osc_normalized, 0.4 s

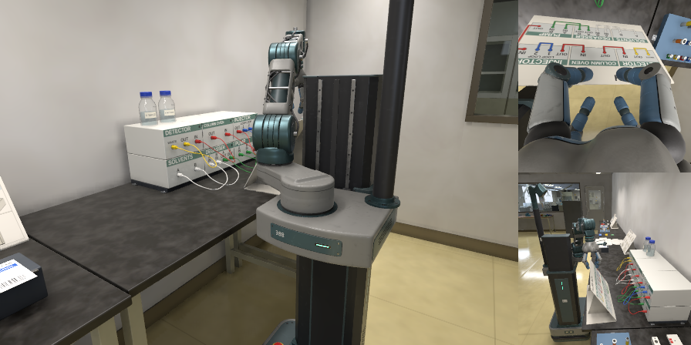R -466 -301 1118, -14 -5 -99, -79 61 8, 60, tips 0 -40 157, 40 0 157, 0 39 157, -40 0 157. Base. Camera 791 333 1250, -80 -53 -29, -55 84 -2

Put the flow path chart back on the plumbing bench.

[0.087, 0.180, -0.009, 0.043, -0.186, -0.084, 0.25, 0.000, 0.000, 0.000, 0.000, 0.000, 0.000, 0.000, 0.000, 0.000, 0.000, 0.000, 0.000, 0.000, 0.000, 0.000]
